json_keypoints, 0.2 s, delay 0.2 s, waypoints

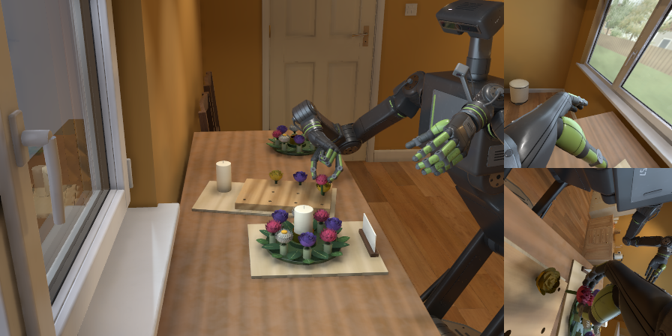R 431 -123 956, 44 45 -78, -70 71 1, 33, tips 15 22 124, 23 70 125, 7 71 125, -10 41 57, -22 40 52. L 442 331 1188, 78 -34 -53, -43 -90 -6, 96, tips 15 12 123, 21 -106 124, 4 -106 125, -13 -107 122, -28 -104 102. Base. Camera 1128 1278 1585, -30 -88 -36, -95 32 -1
{"right": {"points": [378.0, -176.5, 1049.7, 449.8, -141.9, 956.2, 412.4, -104.2, 956.4], "thumb": [15.1, 22.2, 123.8], "index": [23.5, 69.5, 124.8], "middle": [6.6, 71.1, 125.0], "ring": [-9.7, 40.8, 56.9], "little": [-21.5, 40.5, 51.9]}, "left": {"points": [348.5, 371.5, 1251.8, 416.5, 279.0, 1184.1, 466.7, 383.3, 1191.3], "thumb": [15.0, 12.0, 123.1], "index": [21.1, -105.6, 124.2], "middle": [4.0, -106.2, 125.3], "ring": [-12.6, -106.9, 121.5], "little": [-28.2, -104.4, 102.2]}, "base": [0.0, 0.0, 0.000]}

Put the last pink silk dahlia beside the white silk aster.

{"right": {"points": [358.9, -207.0, 1071.3, 429.9, -171.4, 979.3, 404.9, -141.8, 979.6], "thumb": [15.4, 31.7, 122.0], "index": [23.1, 65.5, 124.0], "middle": [6.4, 66.0, 123.7], "ring": [-9.7, 40.9, 56.5], "little": [-21.4, 41.0, 51.5]}, "left": {"points": [348.3, 371.4, 1251.8, 416.3, 278.9, 1184.1, 466.5, 383.2, 1191.5]}}
